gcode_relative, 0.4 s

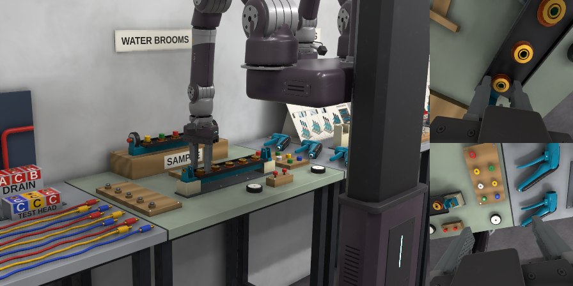R 377 -357 1076, 0 0 -100, 0 -100 0, 94. L 385 113 879, 1 -1 -100, -94 -35 -1, 34. Base. Camera -739 1107 1298, 71 -66 -23, -68 -73 0

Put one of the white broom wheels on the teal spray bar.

T1 G91 G1 X-0.3 Y0.1 Z0.2
T2 G91 G1 X-9.8 Y-7.2 Z40.1 A4.2 B3.6 C11.3 S64.5
